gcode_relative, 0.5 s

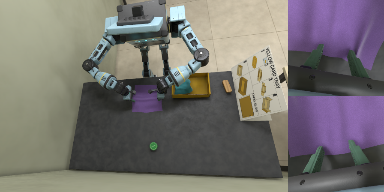R 540 -139 825, 0 26 -97, 100 0 0, 56. L 542 70 827, 1 -24 -97, -100 0 -1, 56. Base. Camera 1005 218 2036, -36 -20 -91, -2 98 -21

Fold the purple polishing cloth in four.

T1 G91 G1 X-1.3 Y2.9 Z-3.8 A0.0 B0.0 C0.0 S35.0
T2 G91 G1 X-6.8 Y-7.7 Z-4.5 A0.0 B0.2 C0.1 S35.2
